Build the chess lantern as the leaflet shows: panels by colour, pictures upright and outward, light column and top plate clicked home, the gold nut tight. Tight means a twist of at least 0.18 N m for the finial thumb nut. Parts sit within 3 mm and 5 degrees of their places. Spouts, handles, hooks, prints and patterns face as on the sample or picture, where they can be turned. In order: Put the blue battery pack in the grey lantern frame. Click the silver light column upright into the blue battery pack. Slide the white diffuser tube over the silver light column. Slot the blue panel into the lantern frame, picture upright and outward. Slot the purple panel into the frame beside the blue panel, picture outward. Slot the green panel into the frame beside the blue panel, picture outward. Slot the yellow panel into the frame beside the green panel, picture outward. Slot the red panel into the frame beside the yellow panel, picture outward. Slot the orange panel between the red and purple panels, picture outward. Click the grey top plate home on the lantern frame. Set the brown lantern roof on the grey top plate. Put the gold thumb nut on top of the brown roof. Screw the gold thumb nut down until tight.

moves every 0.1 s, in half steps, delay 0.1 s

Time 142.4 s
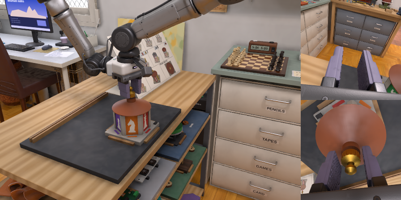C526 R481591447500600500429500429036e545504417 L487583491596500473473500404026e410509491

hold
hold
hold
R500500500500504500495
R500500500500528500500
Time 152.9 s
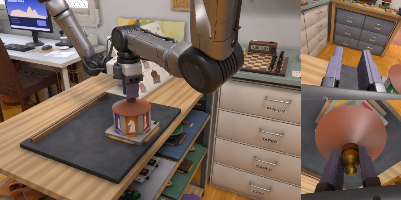C526 R481591447500600500528500404026e528543380 L487583490596500473473500404026e410509491

R498500501500608500500
R498502501500606500510e445516468
R498502501500594500508
R498502501500576500500e468506484
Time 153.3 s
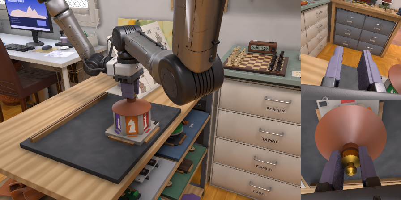C526 R481592447500600500447500415029e514548373 L487583490596500473473500404026e410509491

R500502500500546500500
R502500499
hold
hold
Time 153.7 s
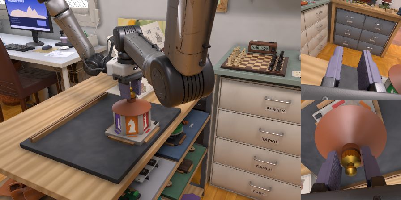C526 R481592447500600500431500427034e512548372 L487583491596500473473500404026e410509491

hold
hold
R500500500500472500500
R500500500500440500500e539494518
R502500501500414500500
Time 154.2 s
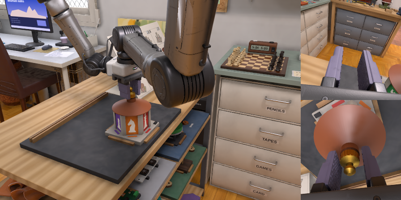C526 R480592447500600500437500423034e513548372 L487583490596500473473500404026e410509491

R502500501500400500500
R500500500500392500500e556480533
R500500500500390500500
R502498501500392500500
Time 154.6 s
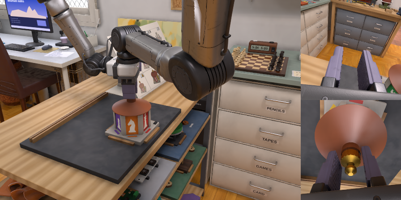C526 R480592447500600500501500400034e524545378 L487583490596500473473500404026e410509491

R500500500498392501500e546472536
R500500500498392501500
R502500501498390501500
R500500500499390502500
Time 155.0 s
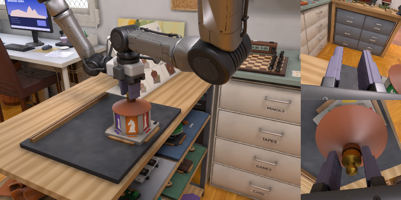C526 R480592447501600500571500430034e534539386 L487583491596500473473500404026e410509491

R498500499501390502500e535464540
R500498500500392500500
R501498502500392500500
R498500501500390500500
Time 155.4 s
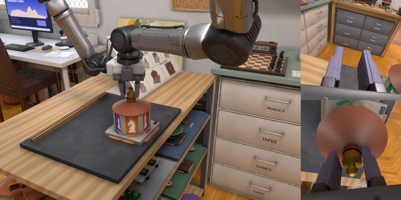C526 R481592447500600500600500502034e541532393 L487583490596500473473500404026e410509491

R500500500500390500500
R500500500498390501500
R500500500498390501500e513458538
R500500500500390500500
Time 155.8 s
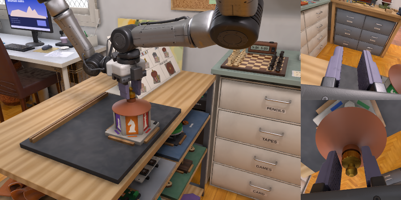C526 R480592447500600500569500572034e544525400 L487583490596500473473500404026e410509491

R500498500500390500500
R500498500500392500500
R500500500500392500500
R500500500500390500500e500460534
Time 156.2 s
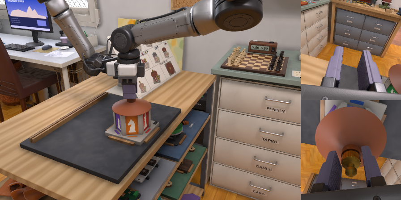C526 R480592447500600500497500600034e546517407 L487583490596500473473500404026e410509491

R500500500498390501500
R500498500500390500500
R500500500500392500488
R500500500500406500500
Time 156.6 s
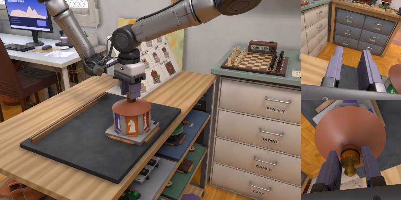C526 R481592447500600500427500568034e546509414 L487583491596500473473500404026e410509491

R501500502500426500500
R500500500500456500500e499494502
hold
hold
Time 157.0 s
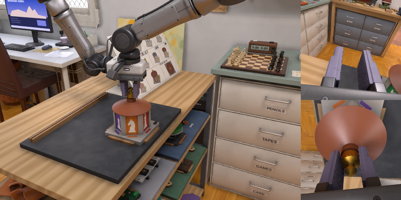C526 R481592447500600500402500520026e545505416 L487583490596500473473500404026e410509491

R498498501500500500495
hold
hold
R498500501500530500500
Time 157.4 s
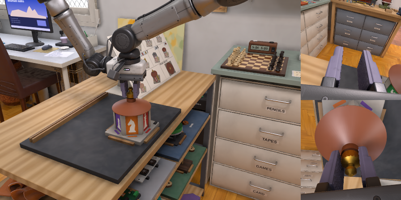C526 R481592447500600500402500520026e545505416 L487583490596500473473500404026e410509491

R498500501500560500500
R498500501500586500500
R498500501500602500500
R498500501500610500500
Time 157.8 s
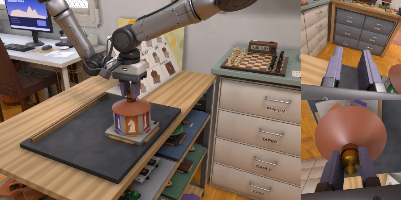C526 R481592447500600500415500553026e546509414 L487583490596500473473500404026e410509491

R498500501501612502500
R498500501501612502500e502536472
R498500501501612502500
R498500501500612500500
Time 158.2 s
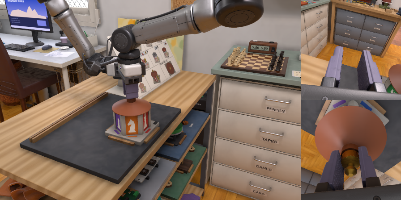C526 R481592447500600500478500598026e546517408 L487583490596500473473500404026e410509491

R498500501500614500500
R498500501500612500500
R498500501500612500500e488536466
R498500501500612500500
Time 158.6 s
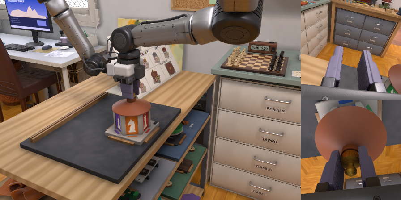C526 R481592447500600500555500584026e544525401 L487583490596500473473500404026e410509491

R498500501500612500500
R498500501500612500500
R498500501501612502500
R498500501502612501500e474532462
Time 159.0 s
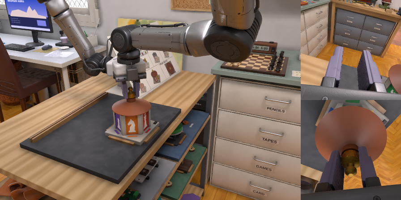C526 R481592447501600499598500520026e540533394 L487583490596500473473500404026e410509491

R498500501502612499500
R498500501500612500500
R498500501500610500500
R498500501500612500500e458528464
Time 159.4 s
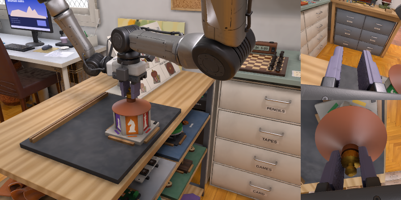C526 R481592447500600500576500435026e532541383 L487583490596500473473500404026e410509491

R498500501500612500500
R498500501500612500500
R498500501500612500500e446520466
R498500501501610502500
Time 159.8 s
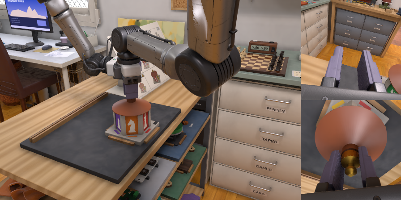C526 R481592447500600500517500401026e524545378 L487583490596500473473500404026e410509491

R498500501501608502510
R498500501500596500508e451510477
R498500501500578500500e471506488
R500500500500546500500
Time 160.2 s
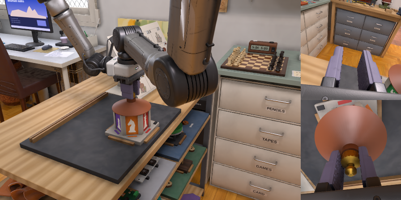C526 R480592447500600500445500417030e513548372 L487583490596500473473500404026e410509491

hold
R500500500
hold
hold
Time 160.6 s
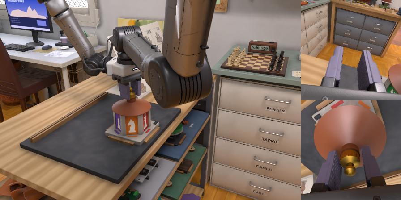C526 R480592447500600500429500430034e511548371 L487583490596500473473500404026e410509491

hold
R500500500500472500500
R500500500500440500500
R502500501500414500500e551490524
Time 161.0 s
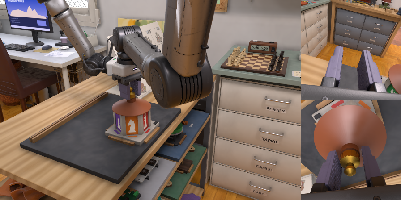C526 R480592447500600500434500425034e512548372 L487583490596500473473500404026e410509491

R502500499500400500500
R500500500500392500500e558482533
R498500501500392500500
R500500500500392500500
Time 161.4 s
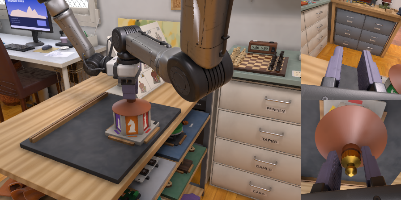C526 R480592447500600500497500400034e523546377 L487583490596500473473500404026e410509491

R502500499498390501500e549472538
R500500500498390501500
R501498502500392500500
R499500498500392500500e538468537
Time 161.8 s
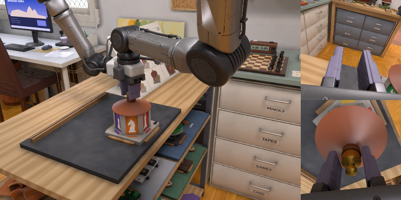C526 R481592447501600500569500427034e533540385 L487583490596500473473500404026e410509491

R500500500498390501500
R501500502498392501500
R498498501499390502500
R499498498501392502500
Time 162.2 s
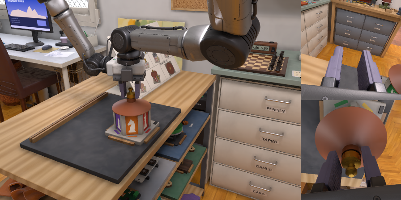C526 R480592447500600500600500507034e541532394 L487583491596500473473500404026e410509491

R500498500500392500500e522460539
R501500502500392500500
R501500502500390500500
R500500500500390500500
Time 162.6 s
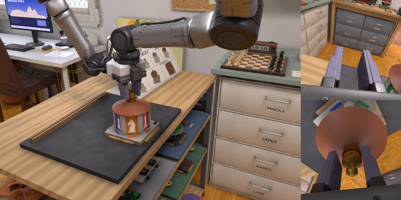C526 R480592447500600500572500569034e544526400 L487583490596500473473500404026e410509491

R500500500500390500500
R500500500500390500500e504458536
R500500500500392500500
R500498500500392500500
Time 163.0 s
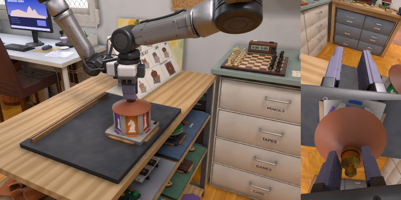C526 R480592447500600501502499600034e546518407 L487583491596500473473500404026e410509491

R500500500498390501500
R500500500500390500500
R500500500500394500489
R498498499500406500500
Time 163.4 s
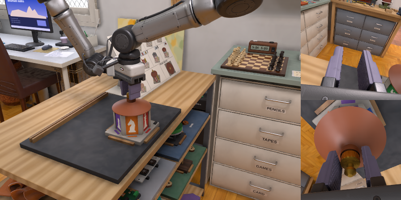C526 R481592447500600500430500572034e546510413 L487583491596500473473500404026e410509491

R500498500500424500500
R500500500500456500500
R498500501500484500500
hold
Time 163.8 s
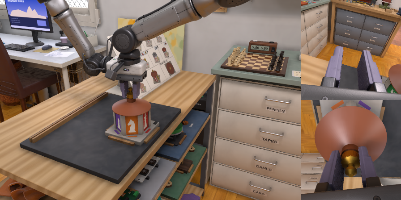C526 R481592447500600500403500526026e545506416 L487583490596500473473500404026e410509491

R498500501500500500495
hold
hold
R498500501500528500500e499502498
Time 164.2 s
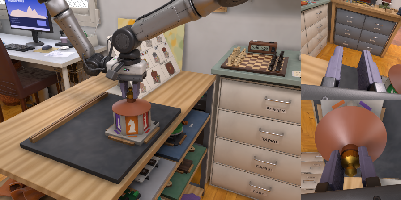C526 R481592447500600500403500525026e545506416 L487583490596500473473500404026e410509491

R498500501500560500500
R498500501500586500500
R498500501500600500500
R498500501500608500500
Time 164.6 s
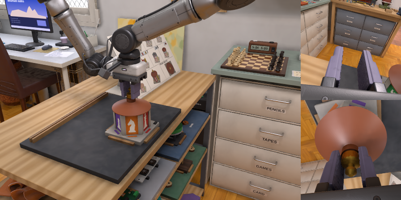C526 R481592447500600500418500557026e545508414 L487583490596500473473500404026e410509491

R498500501500610500500
R498500501500610500500e501534475
R498500501500610500500
R498500501500610500500
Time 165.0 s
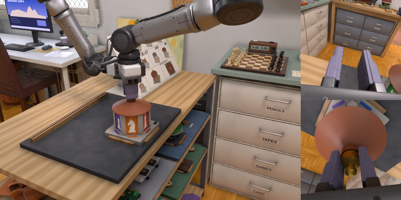C526 R481592447500600500481500598026e546516409 L487583490596500473473500404026e410509491

R498500501501608502500
R498500501501610502500
R498500501500610500500e490536467
R498500501500610500500
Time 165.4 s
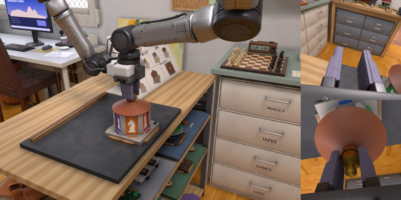C526 R481592447500600500556500583026e545524402 L487583490596500473473500404026e410509491

R498500501500608500500
R498500501501608502500
R498500501501610502500e478534463
R498500501500610500500
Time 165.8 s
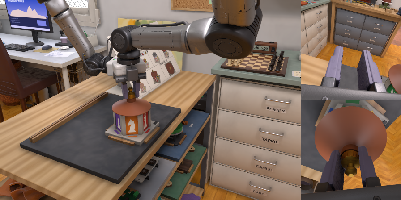C526 R481592447500600500599500510026e540533393 L487583490596500473473500404026e410509491

R498500501500610500500
R498500501500608500500
R498500501501608502500e466532462
R498500501500608500500
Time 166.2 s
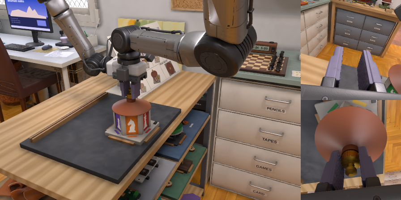C526 R481592447500600500583500444026e535538387 L487583490596500473473500404026e410509491

R498500501500610500500
R498500501500610500500e456524463
R498500501500608500500
R498500501500608500500
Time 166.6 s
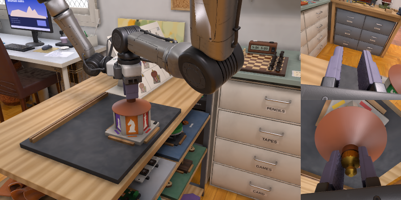C526 R481592447500600500520500402026e527544380 L487583490596500473473500404026e410509491

R498500501500606500510e447518468
R498500501500594500508
R498500501500576500500
R498500501500544500500
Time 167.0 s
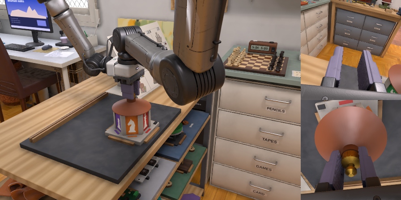C526 R481592447500600500449500414026e516548374 L487583490596500473473500404026e410509491

R498500501500516500500
R500502500
hold
hold
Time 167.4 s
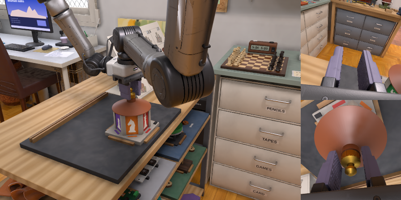C526 R481592447500600500433500426034e512548372 L487583491596500473473500404026e410509491

hold
R500500500500472500500e523496508
R500500500500440500500
R502500501500414500500
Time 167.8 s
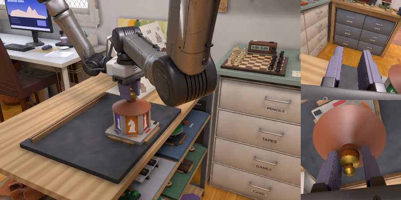C526 R480592447500600500443500418034e514548373 L486583490596500473473500404026e410509491

R500498500501400502500e554486528
R500500500501392502500
R502500501500390500500
R500500500500390500500e551474537
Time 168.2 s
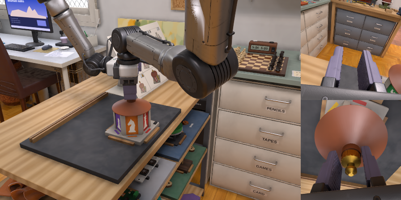C526 R480592447500600500522500402034e527544380 L487583490596500473473500404026e410509491

R500500500500390500500
R502498499500390500500
R500500500498390501500
R500500500498390501500e537466541
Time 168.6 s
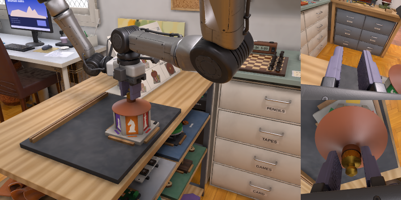C526 R480592447500600500580500439034e534540385 L487583490596500473473500404026e410509491

R500500500500390500500
R500498500500390500500
R498500501498390501500
R499500502498388501500e520460540
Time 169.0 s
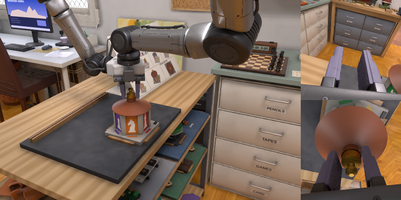C526 R480592447501600500599499515034e541533393 L487583490596500473473500404026e410509491

R500500500500390500500
R502498499500392500500
R499500498498390501500
R501498502498390501500e509458537
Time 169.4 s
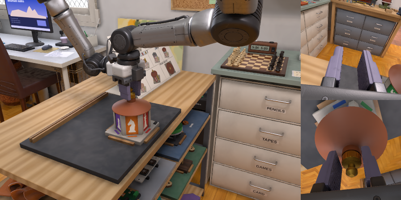C526 R481592447500600500559500581034e544525401 L487583490596500473473500404026e410509491

R501498502500390500500
R500500500501390502500
R499500498500390500500
R500500500500390500500
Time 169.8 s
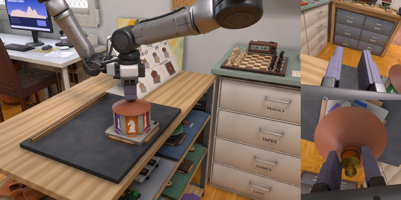C526 R481593447500600500483500599034e546517408 L487583490596500473473500404026e410509491

R499498502500388500500e495458533
R500500500498390501500
R500500500500392500486
R500500500500404500500
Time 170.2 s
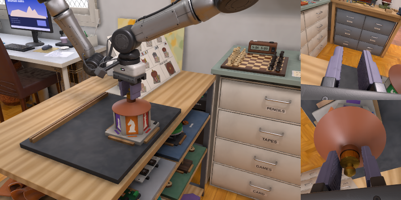C526 R480592447500600500418500557034e545509414 L487583491596500473473500404026e410509491

R500498500500424500500e499494504
R500500500500456500500
hold
hold
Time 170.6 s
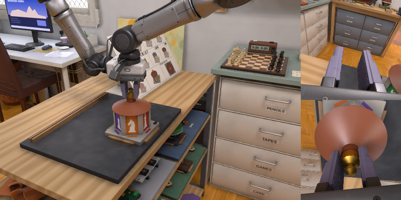C526 R481592447500600500401500515026e545506416 L487583490596500473473500404026e410509491

hold
R498500499500500500492
hold
hold
R498500499500528500500
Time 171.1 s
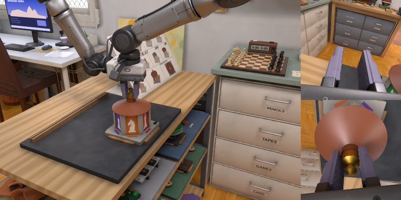C526 R481592447500600500401500515025e545506416 L487583491596500473473500404026e410509491

R498500499500560500500
R498500499500588500500
R498500501500598500500
R498500501500580500500
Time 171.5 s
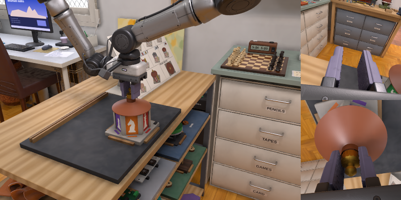C526 R481592447500600500418500557025e546510413 L487583490596500473473500404026e410509491

R498500501500556500500
R498500501501542502500
R498500501501538502500
R496500501500538500500
